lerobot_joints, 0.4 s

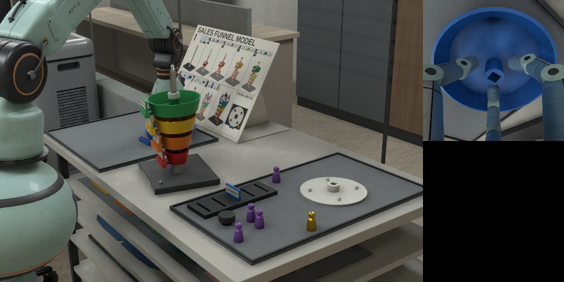R joints -30 49 82 -6 42 118, 487 293 815, 0 0 -100, 10 -99 0, 43, tips 0 -30 147, 26 14 146, -25 15 146. Torso joints 275. Base. Camera -327 -1188 1389, 51 79 -34, 83 -55 -3
{"j1.pos": -29.6, "j2.pos": 49.3, "j3.pos": 81.8, "j4.pos": -5.8, "j5.pos": 42.4, "j6.pos": 117.8, "grip.pos": 30, "thumb_x.pos": 0.0, "thumb_y.pos": -29.6, "thumb_z.pos": 146.6, "index_x.pos": 25.5, "index_y.pos": 14.4, "index_z.pos": 146.4, "middle_x.pos": -25.2, "middle_y.pos": 14.6, "middle_z.pos": 146.5, "t1.pos": 275.0, "forward.pos": 0.0, "left.pos": 0.0, "turn_left.pos": 0.0}

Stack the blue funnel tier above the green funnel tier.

{"j1.pos": -29.6, "j2.pos": 49.3, "j3.pos": 82.0, "j4.pos": -5.9, "j5.pos": 41.9, "j6.pos": 117.8, "grip.pos": 27, "thumb_x.pos": 0.0, "thumb_y.pos": -24.6, "thumb_z.pos": 146.6, "index_x.pos": 21.5, "index_y.pos": 12.4, "index_z.pos": 146.4, "middle_x.pos": -21.2, "middle_y.pos": 12.6, "middle_z.pos": 146.5, "t1.pos": 275.1, "forward.pos": 0.0, "left.pos": 0.0, "turn_left.pos": 0.0}
